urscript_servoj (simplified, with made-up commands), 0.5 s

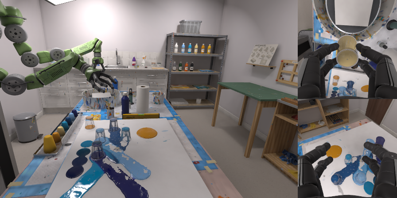R joints -9 -25 68 76 110 90 -73, 598 -282 345, 66 -56 -50, -65 -76 0, 72, tips 18 -44 147, 18 44 146, -18 44 147, -18 -44 146. L joints 12 17 73 24 119 149 -73, 584 299 316, 0 0 -100, 100 0 0, 34, tips 19 25 146, 18 -26 147, -18 -23 147, -18 23 146. Torso joints 785. Base. Camera 493 -1163 559, 34 89 -31, 94 -35 3
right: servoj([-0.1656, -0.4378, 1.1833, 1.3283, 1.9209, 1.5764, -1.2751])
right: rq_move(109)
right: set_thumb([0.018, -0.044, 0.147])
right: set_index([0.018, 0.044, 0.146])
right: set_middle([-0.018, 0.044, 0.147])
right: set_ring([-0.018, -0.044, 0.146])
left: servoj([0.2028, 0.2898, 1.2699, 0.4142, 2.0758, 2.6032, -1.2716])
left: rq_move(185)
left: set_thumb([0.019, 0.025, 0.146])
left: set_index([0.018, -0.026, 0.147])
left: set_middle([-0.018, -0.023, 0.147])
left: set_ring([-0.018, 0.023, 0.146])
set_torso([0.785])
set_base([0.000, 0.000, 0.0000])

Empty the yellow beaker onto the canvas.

right: servoj([-0.1645, -0.4402, 1.1836, 1.3307, 1.9223, 1.5755, -1.2754])
right: rq_move(108)
right: set_ring([-0.018, -0.043, 0.146])
left: servoj([0.2020, 0.2866, 1.2741, 0.4143, 2.0744, 2.6051, -1.2722])
left: rq_move(216)
left: set_thumb([0.019, 0.018, 0.144])
left: set_index([0.018, -0.015, 0.144])
left: set_middle([-0.018, -0.015, 0.144])
left: set_ring([-0.018, 0.015, 0.144])
set_base([-0.013, 0.132, 0.1688])
